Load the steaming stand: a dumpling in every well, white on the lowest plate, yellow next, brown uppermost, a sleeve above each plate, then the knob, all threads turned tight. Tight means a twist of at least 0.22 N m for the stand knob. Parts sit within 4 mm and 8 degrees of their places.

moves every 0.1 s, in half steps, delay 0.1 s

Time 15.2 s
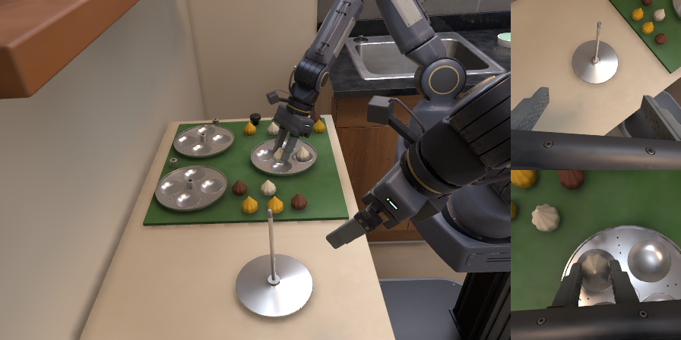C535 R507652482462590478450500587032e570543534 L529596360457582537565500576110e621528374

R502526501
R502512501500500500515
hold
hold
hold
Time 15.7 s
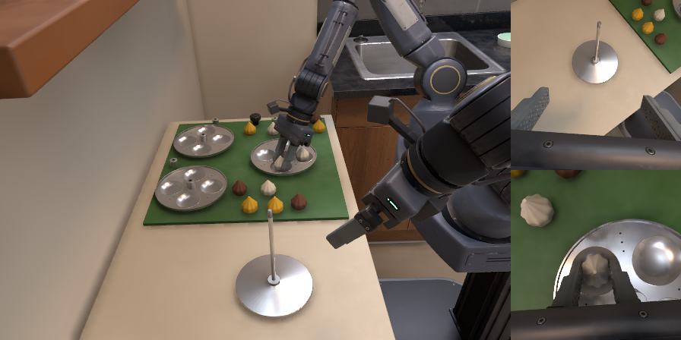C535 R507657482462590478450501587033e565545531 L529596360457582537565500576110e621527375

hold
hold
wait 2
R502484501
R501466496
R497444484
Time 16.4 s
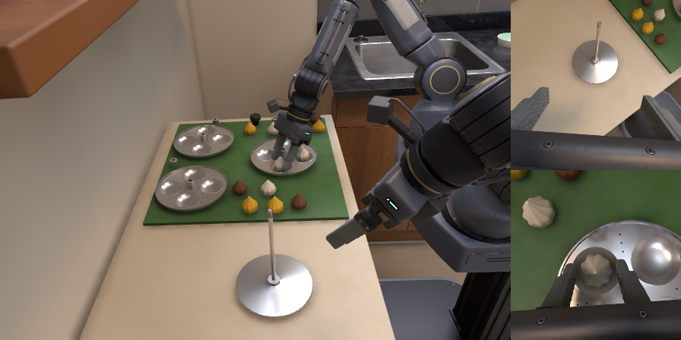C535 R507654482462590478450500587047e567544533 L529596360457582537565500576110e621527374

R489432469499502502500
R478450444500508500500
R471476423500514500500
R467494414500518500500
R471500423500516500500e455512439
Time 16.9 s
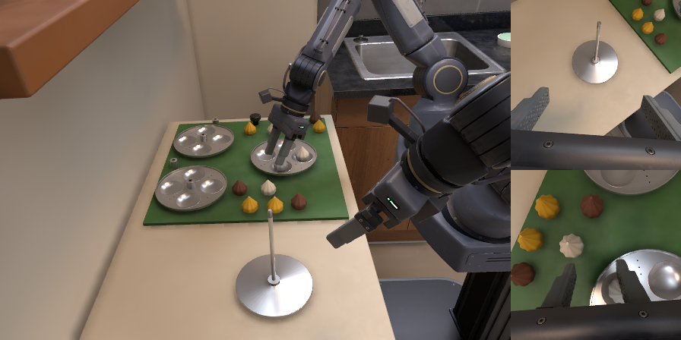C535 R501643468461590481457500590047e566542527 L529596360457582537565500576110e621527374

R478502444499512502500e466514455
R487500464499508502500
R495500484
hold
hold
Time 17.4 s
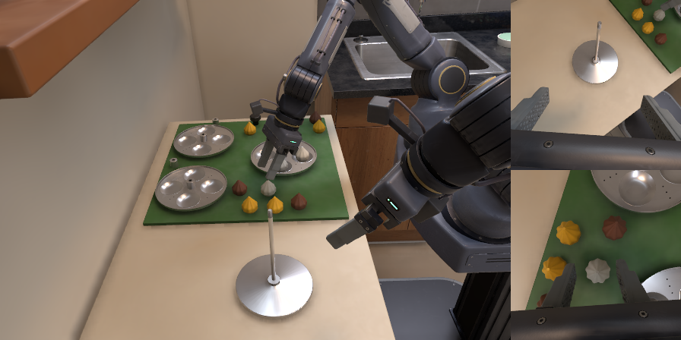C535 R497644456459590484465500594047e559544516 L529596360457582537565500576110e621528375

hold
hold
R506526502
R507552504
R505556504
R504546501500500500495
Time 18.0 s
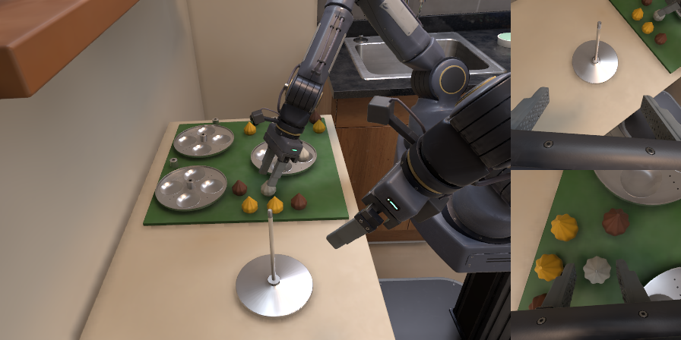C535 R497653457459590484465500594047e555547512 L529596360457582537565500576110e621528375

R504534501
R502520501
R501508503
hold
hold
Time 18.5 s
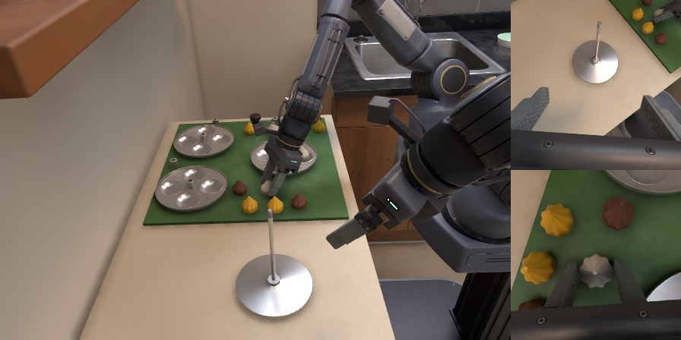C535 R498658457459590484465500593042e553548510 L529596360457582537565500576110e621528375

R502498501500500500489
hold
hold
hold
R502496501
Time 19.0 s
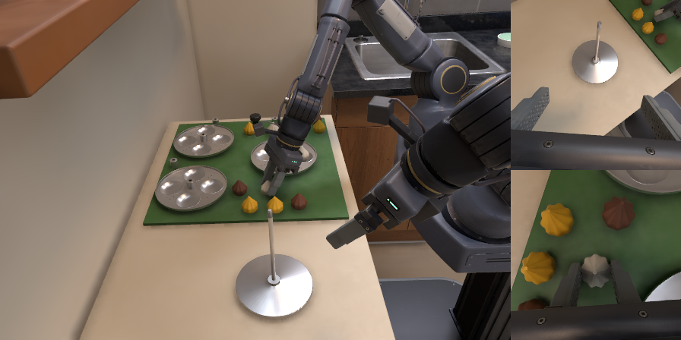C535 R498658457459590484465500593035e553548510 L529596360457582537565500576110e621528375

R502484501
R501466504
R501442517
R501426536500502500500
R502442566500506500500
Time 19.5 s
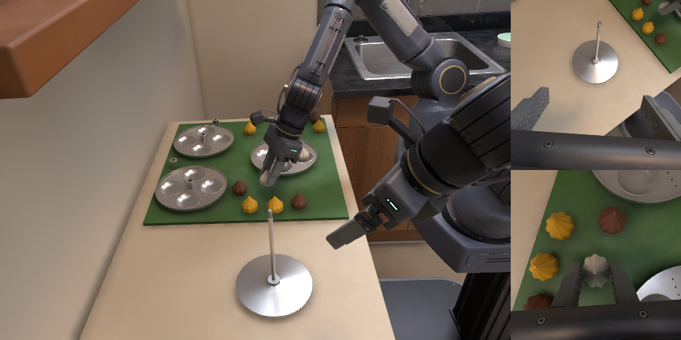C535 R497649459459590484465500594033e557546514 L529596360457582537565500576110e621528375

R499470592500510500500
R497488606500514500500e536492556
R499496605500514500500
R499500601500512500500
R499500594500512500500
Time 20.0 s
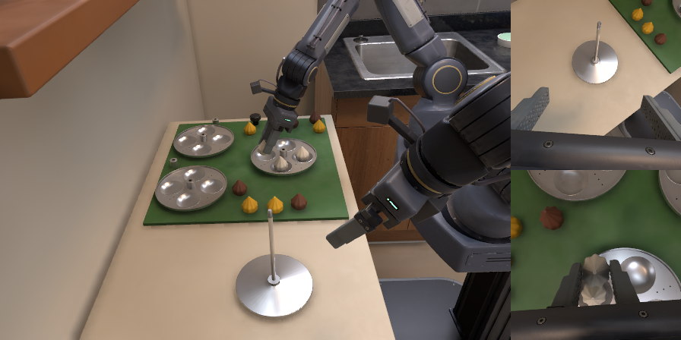C535 R496643484458590489475500597033e568541528 L529596360457582537565500576110e621527374

R500498571500510500500
R501498547
R501500521502502501500
hold
hold
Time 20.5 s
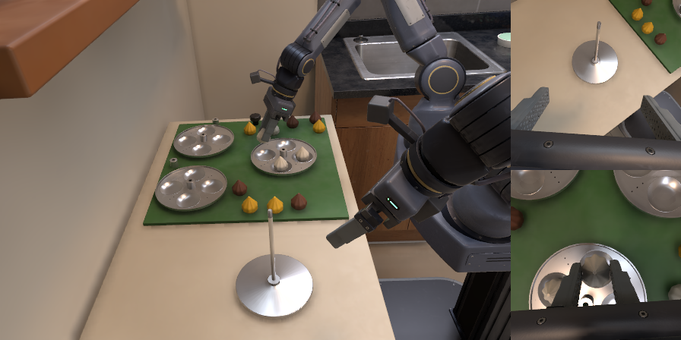C535 R496643498457590492480500598033e573541534 L529596360457582537565500576110e621527374

R502524501
R502550501
R502558501
R502548501
R502534501
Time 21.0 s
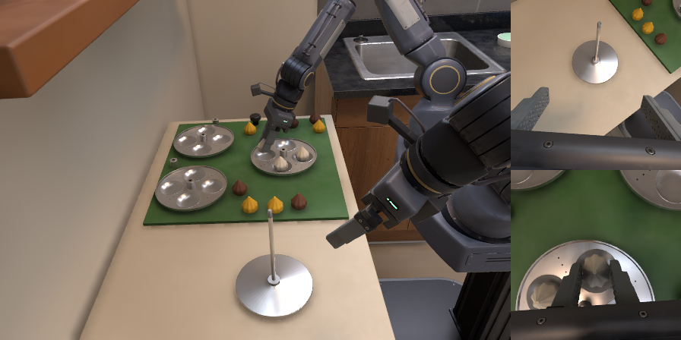C535 R496653498457590492480500598033e568543532 L529596360457582537565500576110e621527374

R502518501500500500514
R502508501
hold
hold
hold
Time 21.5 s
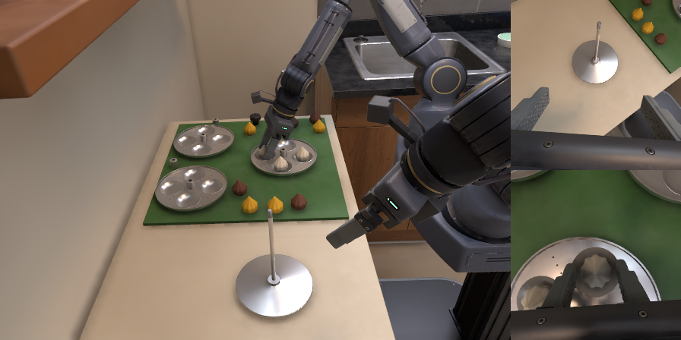C535 R496657498457590492480500598047e564545530 L529596360457582537565500576110e621527375

hold
R502478501
R503454505
R508436528499506502500
R514434555500512500503
R519456582498520499500e560484534
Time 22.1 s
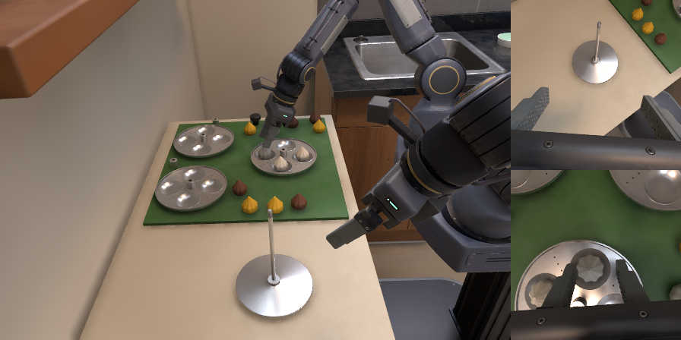C535 R496647502456590493483500599047e571542533 L529596360457582537565500576110e621527375

R523486602498526499500
R523502609500528500500
R523502604500528500500
R518502580500522500500
R513502551502514501500
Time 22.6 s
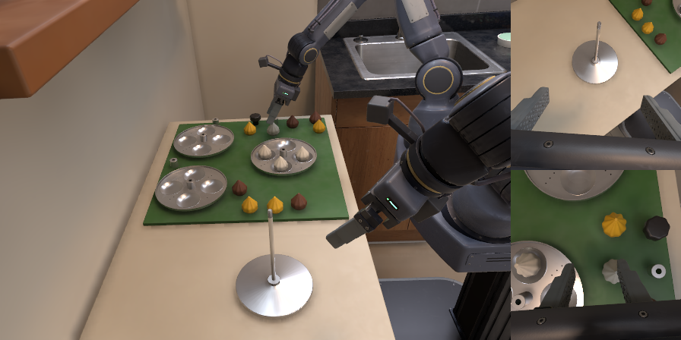C535 R502644528456590502507501600050e583539540 L529596360457582537565500576110e621527374

R507500523
hold
R502498501500500500500
hold
hold
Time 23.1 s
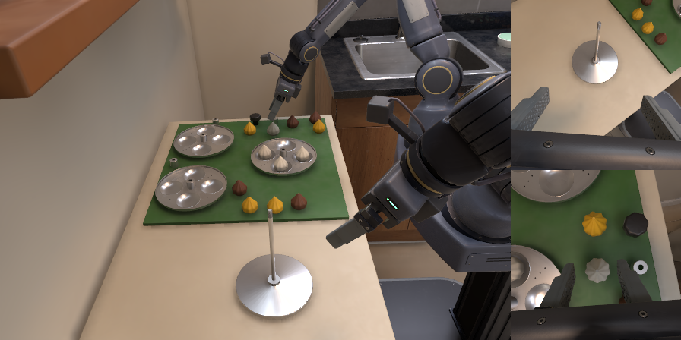C535 R503644533456590505511500599050e585538541 L529596360457582537565500576110e621527374

R504526499
R504552499
R504558499
R502546501500500500492
R504532501
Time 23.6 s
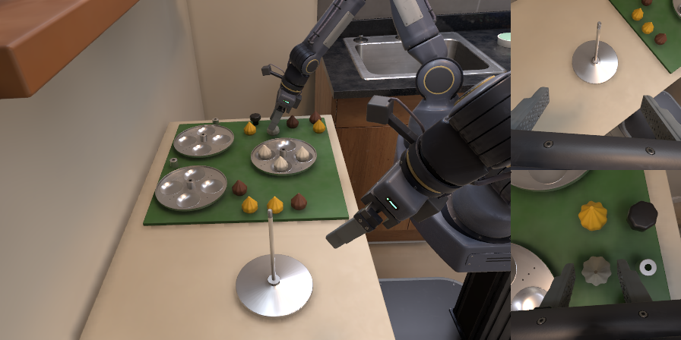C535 R503654533457590505511500599050e579541540 L529596360457582537565500576110e621528374

R502520501
hold
R502502501
hold
R502498501500500500489
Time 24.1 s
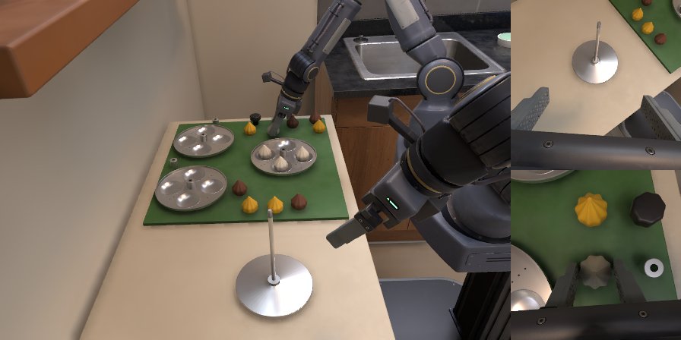C535 R503658533457590505511500599042e574543539 L529596360457582537565500576110e621527375

hold
R502498501
hold
R503490499
R503478499
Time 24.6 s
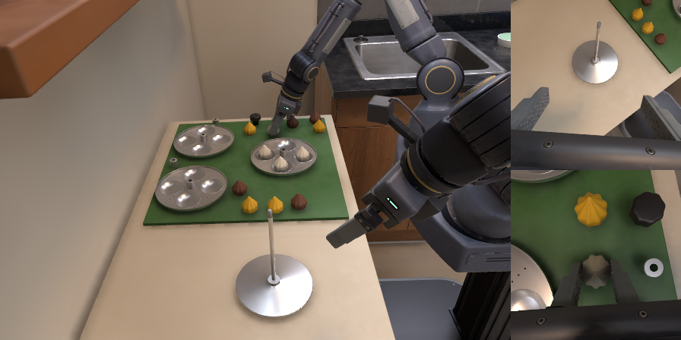C535 R503658533457590505511500599033e575543539 L529596360457582537565500576110e621527374

R504458493
R508434484
R515434461499494502500
R525452430499484502500
R528476414500478500500e522486490
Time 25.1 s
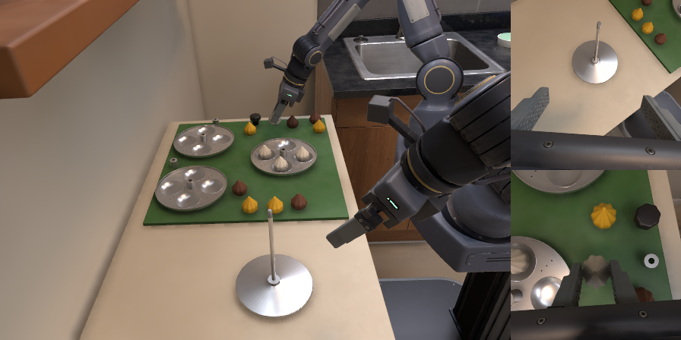C535 R506644525456590502506500600032e586536537 L529596360457582537565500576110e621527374

R527490416500478500500
R523498436500482500500
R517498455500486500500
R511500474
hold
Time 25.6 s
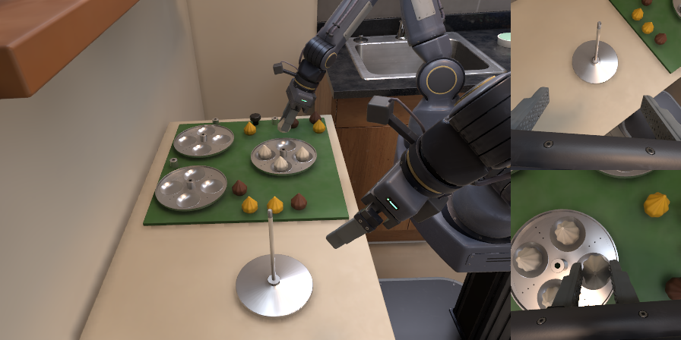C535 R511643510456590497491500600032e587535536 L529596360457582537565500576110e621528374

hold
hold
R503526499
R505552497
R505556497
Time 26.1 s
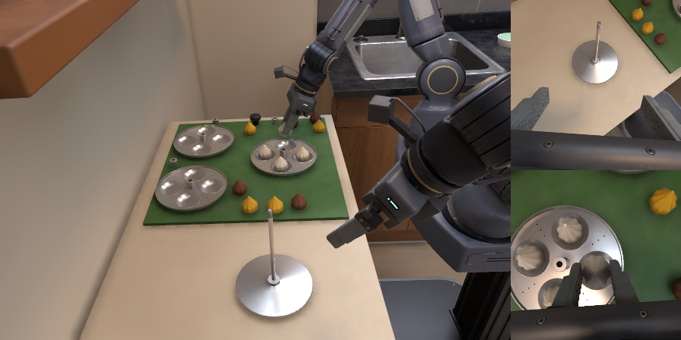C535 R512649509456590496491500600032e582536534 L529596360457582537565500576110e621528374

R503546499
R502534501
R504520501500500500515
hold
R502500501
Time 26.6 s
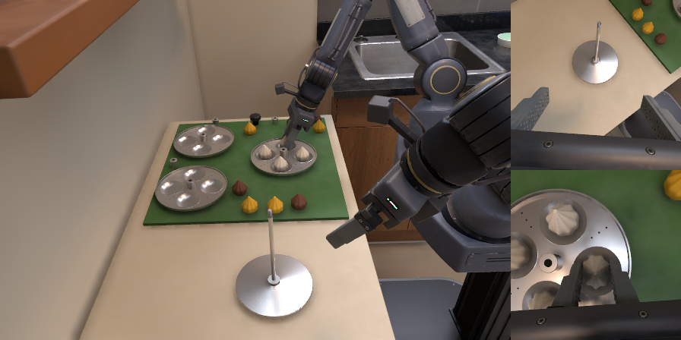C535 R512657508456590496491500600032e575539532 L529596360457582537565500576110e621528375

hold
hold
hold
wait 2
R502482501
R501462498
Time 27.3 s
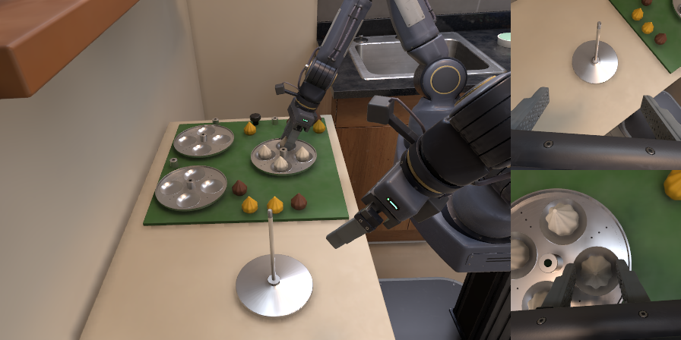C535 R512657508456590496491500600047e575539532 L529596360457582537565500576110e621528374

R499444489499496502500
R499436477499492504487
R497452472497482510500
R495474471496474513500
R494488473495470515500
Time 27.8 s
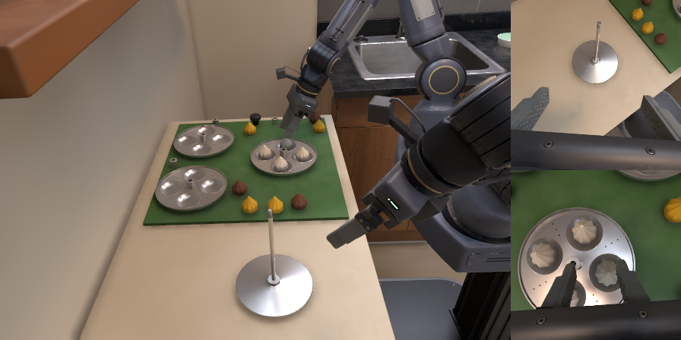C535 R511643503452587489479501598044e586535534 L529596360457582537565500576110e621528374

R495490471494468517500
R495492471494470517500
R497496472495470515500
R499498477496476511500
R500498487497486510500
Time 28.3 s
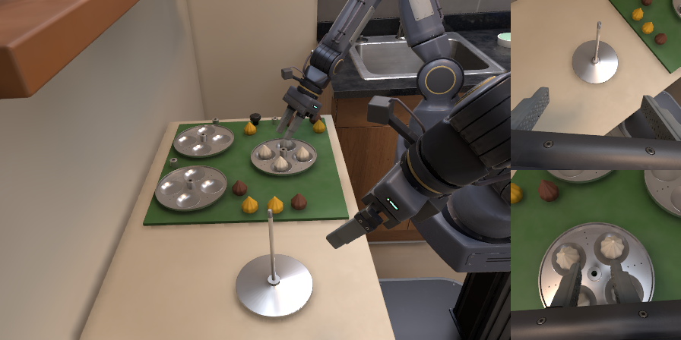C535 R509642496446579473455500589034e586536537 L529596360457582537565500576110e621528374

R501498492498492506500
hold
hold
hold
R502514501
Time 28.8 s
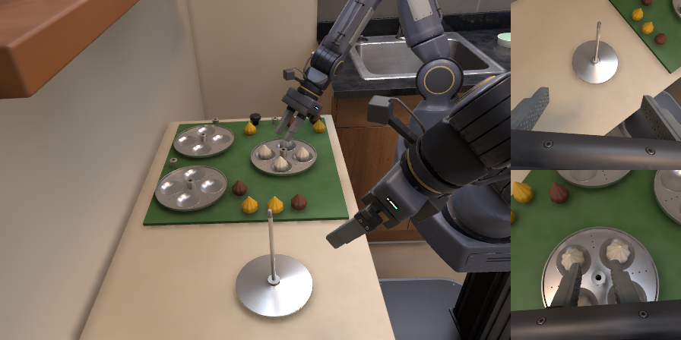C535 R509642495445577469451500587034e585537538 L529596360457582537565500576110e621528374

R502530501
R502536501
R501538504
R501542504
R501538503
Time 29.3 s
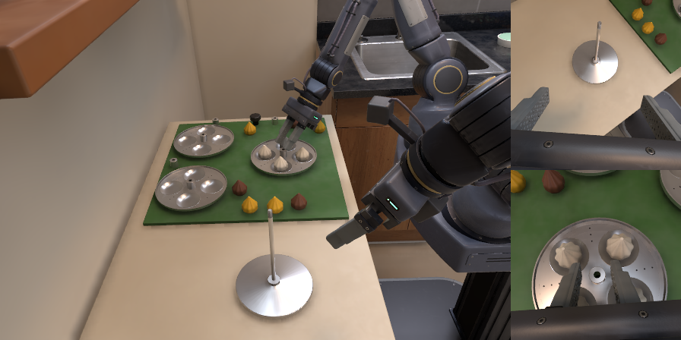C535 R509652495445577469451500587034e574537527 L529596360457582537565500576110e621528374

R501524503
R501512503
R502504501
hold
hold
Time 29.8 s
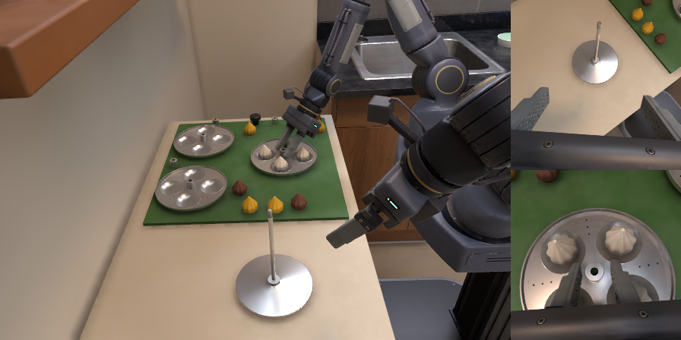C535 R509656495445577469451500587034e570539524 L529596360457582537565500576110e621528375

R502500501500500500466
hold
hold
R502498501
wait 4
R502484501
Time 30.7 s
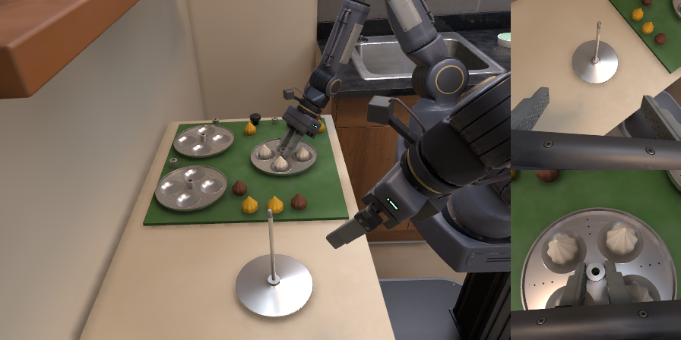C535 R509656495445578469451500587022e570539524 L529596360457582537565500576110e621528374

R502470501
R502454494500500500500
R502444488
R500440481
R495438456499498502500
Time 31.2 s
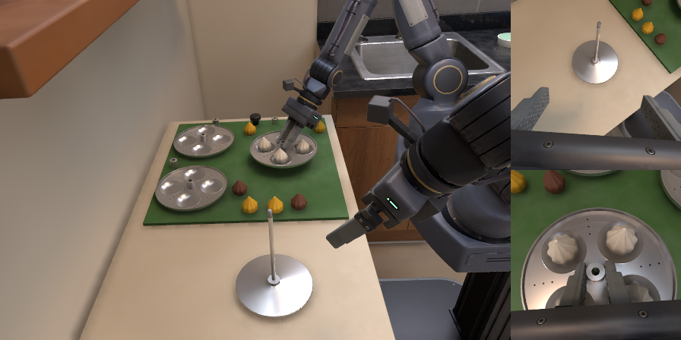C535 R509646493445578469451500587022e582535531 L529596360457582537565500576110e621528374

R492438428499496502500e520500517
R491446406500494500500e495500496
R490454396498492499500e479498474
R491460387497492501500e471498461
R491462392499492502500e468500462
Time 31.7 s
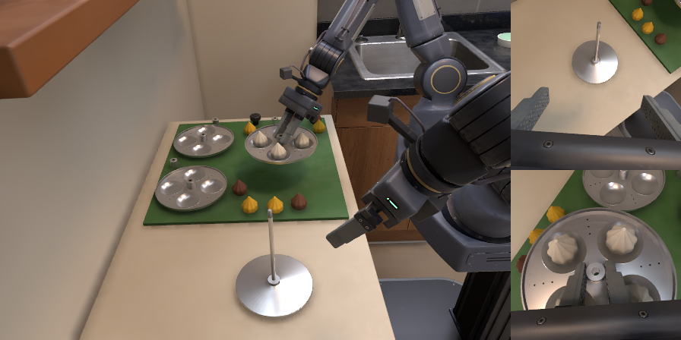C535 R506632471447578467447500585022e580534528 L529596360457582537565500576110e621527374

R492462396500492500500e466504463
R491460394498492499500e462506460
R491460394497494501500e461508458
R490460396499494502500e462510456
R491464405499494502500
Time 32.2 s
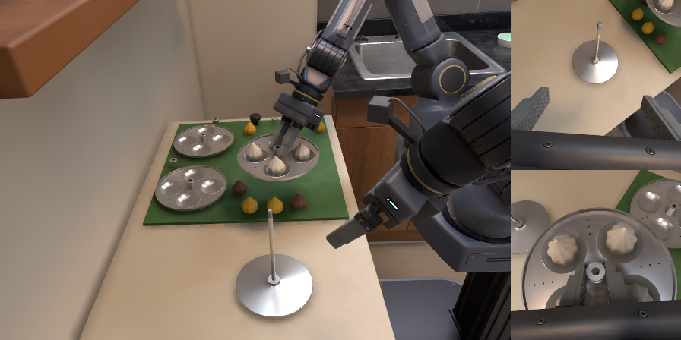C535 R503622442449578464442500581022e570536517 L529596360457582537565500576110e621527375

R493468413499494502500
R496474436500494500500
R499482460
R501490485
R501494498497500501500
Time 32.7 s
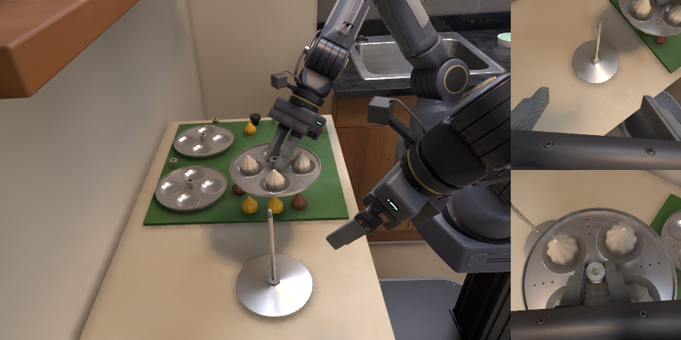C535 R502616424451578462438500579022e565538509 L529596360457582537565500576110e621527375

R501496503
hold
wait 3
R503498505
hold
R503496503
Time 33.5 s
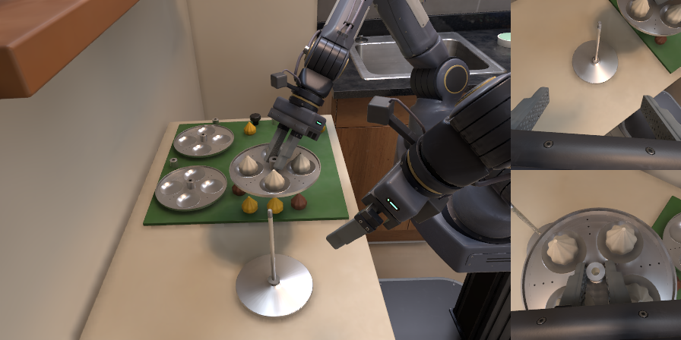C535 R502616424451578461438500579022e565538509 L529596360457582537565500576110e621527375

hold
hold
R502488494
R501478485
R500462468
R499448453
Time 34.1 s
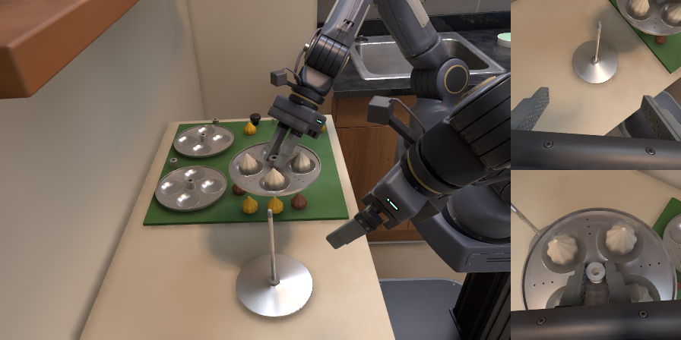C535 R501614423451578461439500579022e565538509 L529596360457582537565500576110e621527375

R497448432
R496458417
R495478406499498502500
R494492401
R495500412
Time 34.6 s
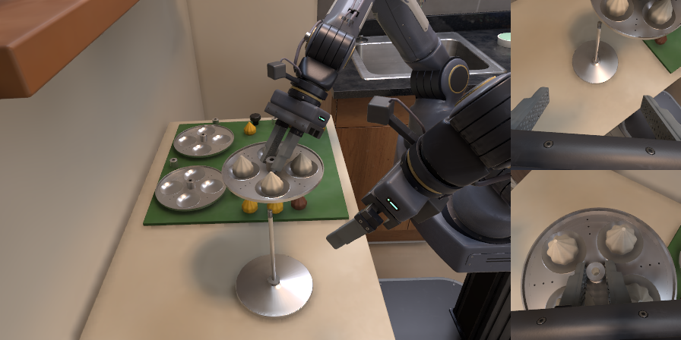C535 R500604400451578461438500578022e559543490 L529596360457582537565500576110e621528375

R497500425e479532434
R498500449
R499500470
R502498488
hold
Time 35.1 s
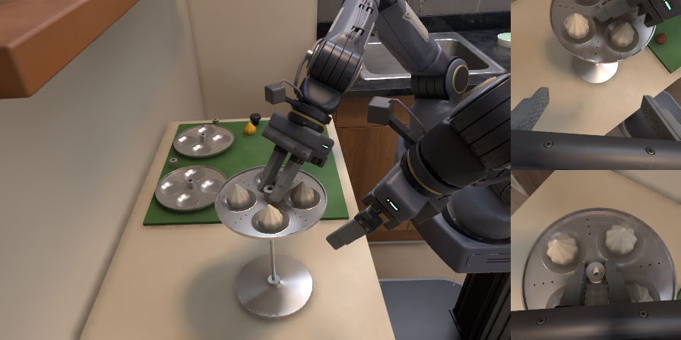C535 R499605384451578461438500578022e557548479 L529596360457582537565500576110e622528375

hold
hold
R501498503
R502502501
R502510501
R501514503
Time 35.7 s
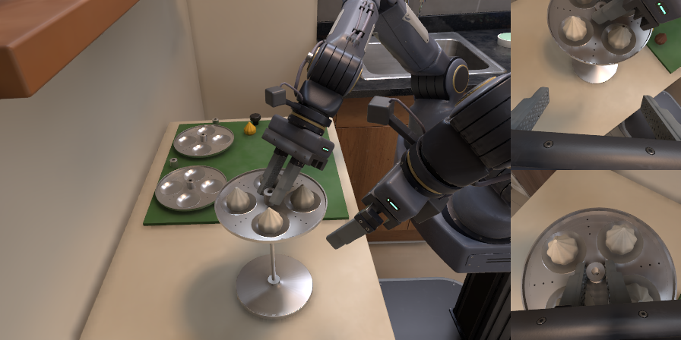C535 R499606384451578461438500578022e556548479 L529596360457582537565500576110e622528375

R503514503
R503512503
hold
hold
R503504503
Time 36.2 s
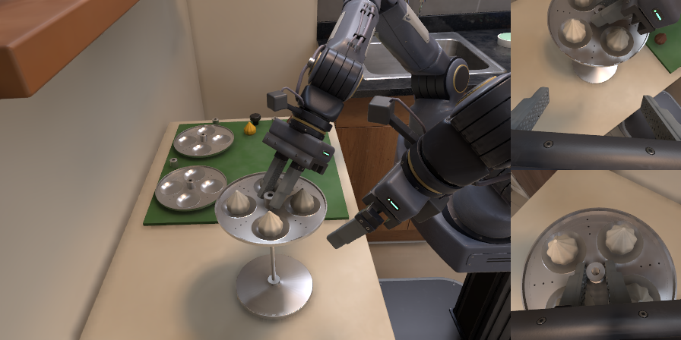C535 R498607384450577460438500578022e557548479 L529596360457582537565500576110e621528375

R503496503
R503488503
R503480503
R503482503
hold
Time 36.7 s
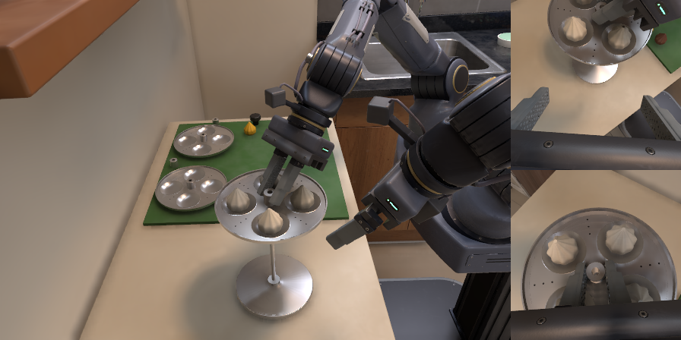C535 R499605384451578461438500578022e557548479 L529596360457582537565500576110e622528375

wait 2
R501498503
R501502503
R501510503
R503516503
R503514503
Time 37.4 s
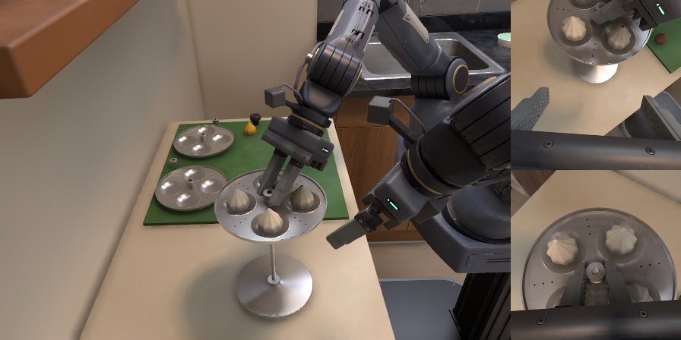C535 R498606384451578461438500578022e557548479 L529596360457582537565500576110e622528375

R504510501
R504504501
hold
hold
R502500501504500495500
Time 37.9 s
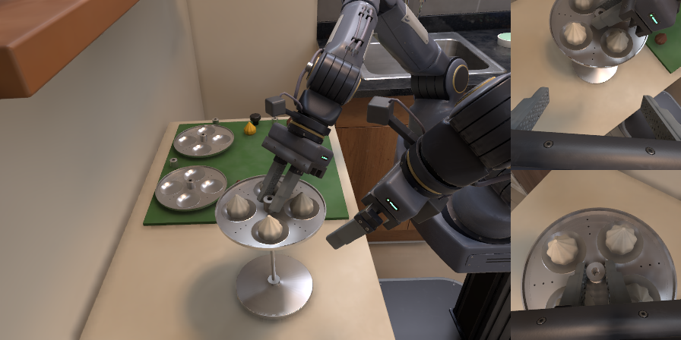C535 R498609384451578461438500578022e556549478 L529596360457582537565500576110e622528375

R500504500507500492500
R500506500
R502508501
R502508501
R502508501
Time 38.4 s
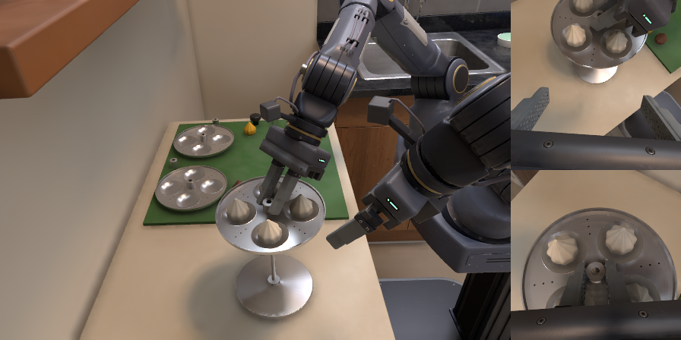C535 R498611384454581464438500578022e555551477 L529596360457582537565500576110e622528375

hold
hold
hold
R502504501496500505500
R503514503493500508500
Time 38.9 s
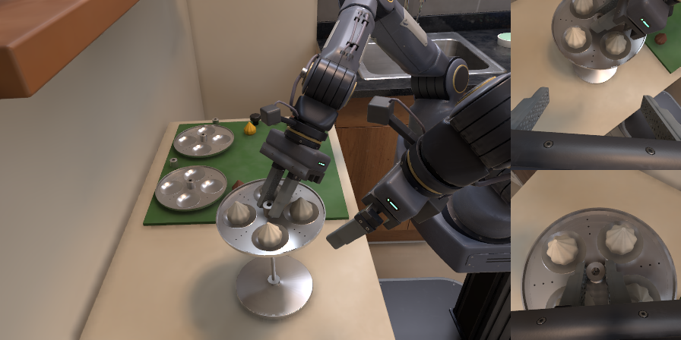C535 R498613384453581464438500579022e555551477 L529596360457582537565500576110e621528375

R503540503
R503566503
R503582503e486522485
R503586503499500502500e485524480
R503588503
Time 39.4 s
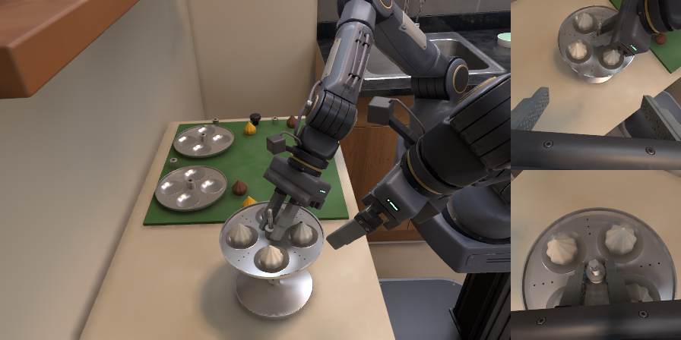C535 R498629384451578461438500579022e554553475 L529596360457582537565500576110e621528375

R503588503
R503580503
R503570503
R503548503
R501526503500500500512
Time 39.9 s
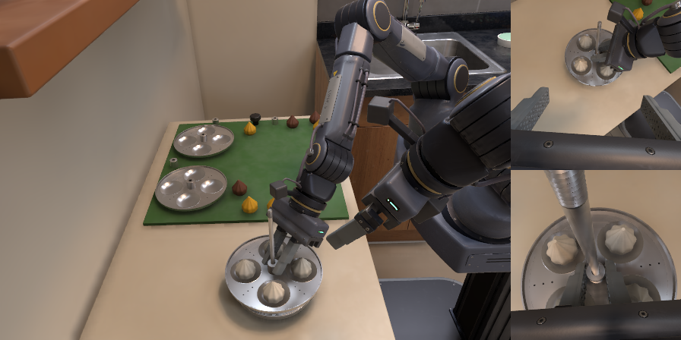C535 R498652384451578461438500579022e552560466 L529596360457582537565500576110e622528375

R501508503
R501500503
hold
hold
hold
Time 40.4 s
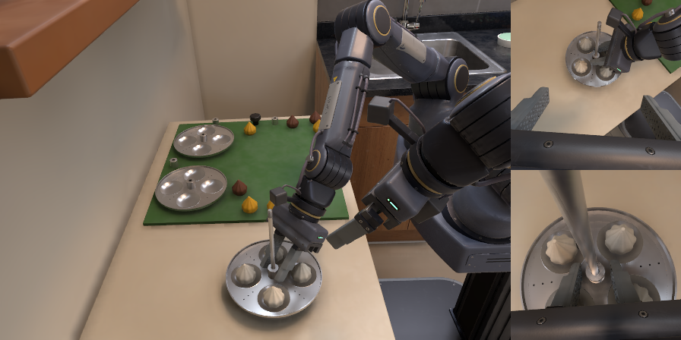C535 R498653384451578461438500579034e552561465 L529596360457582537565500576110e622528375

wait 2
R512482508
R521466520
R524446542
R517440564500502500503
R488458582500504500500
